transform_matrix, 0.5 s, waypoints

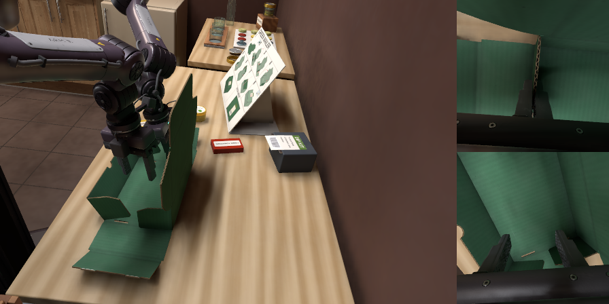R 438 -44 103, 15 2 -99, 96 -25 14, 61. L 472 124 36, 29 0 -96, 2 -100 0, 2. Base. Camera 664 -585 608, -3 80 -60, 99 12 11
right matrix: 0.239 0.959 0.151 0.438 0.969 -0.245 0.022 -0.044 0.059 0.141 -0.988 0.103; gripper: 0.061
left matrix: 0.958 0.017 0.286 0.472 0.017 -1.000 0.003 0.124 0.286 0.002 -0.958 0.036; gripper: 0.002
base: 0.000 0.000 0.000

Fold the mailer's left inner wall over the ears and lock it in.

right matrix: 0.809 0.447 0.381 0.426 0.469 -0.882 0.041 -0.102 0.354 0.146 -0.924 0.125; gripper: 0.057
left matrix: 0.970 0.017 0.244 0.464 0.015 -1.000 0.007 0.126 0.244 -0.003 -0.970 0.019; gripper: 0.000
